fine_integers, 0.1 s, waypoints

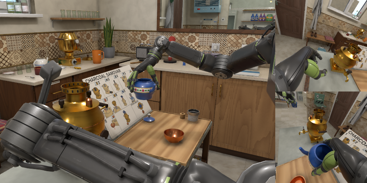R 536 -261 1002, -23 34 -91, 82 58 1, 96, tips 15 -10 123, 22 106 124, 4 102 125, -13 98 122, -28 106 101. L 593 295 1035, 7 -81 -58, -100 -9 0, 24, tips 15 -20 124, 15 -74 125, 7 -44 74, -10 -40 66, -22 -39 59. Base. Camera 250 688 1279, 30 -91 -28, -95 -32 0
53575,-26069,100158,-12650,-24458,-2824,9600,1474,-1015,12333,2169,10605,12387,406,10173,12548,-1297,9848,12184,-2782,10583,10104,59261,29503,103458,17319,-15837,8963,2440,1495,-1960,12413,1513,-7431,12536,661,-4370,7386,-972,-4008,6614,-2168,-3916,5930,0,0,0

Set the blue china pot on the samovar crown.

54689,-23979,102593,-13796,-23898,-3072,8413,1565,2576,12632,2049,8335,12856,383,8824,12554,-1227,9280,12232,-2779,10579,10107,59217,29485,103492,17387,-15811,8972,2493,1463,-1874,12400,1485,-7431,12508,661,-4373,7399,-973,-4012,6595,-2154,-3915,5933,1,1,6
